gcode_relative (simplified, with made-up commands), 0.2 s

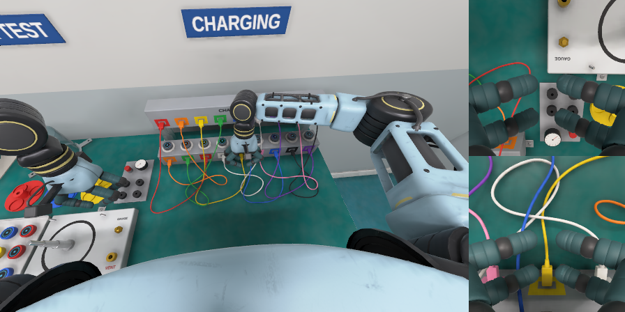R 393 -65 843, -24 0 -97, -1 100 0, 14, tips 19 -15 109, 19 15 109, -19 15 109, -19 -15 109. L 268 303 945, -20 0 -98, 0 100 0, 14, tips 19 15 109, 19 -15 109, -19 -15 109, -19 15 109. Base. Head -6 57. Camera 122 -6 1331, 53 -5 -84, -10 -100 0

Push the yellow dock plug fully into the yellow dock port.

T1 G91 G1 X-11.2 Y-12.8 Z28.6 A0.0 B0.0 C0.0 S14.0
T2 G91 G1 X0.0 Y0.0 Z0.0 A0.0 B0.0 C0.0 S13.8
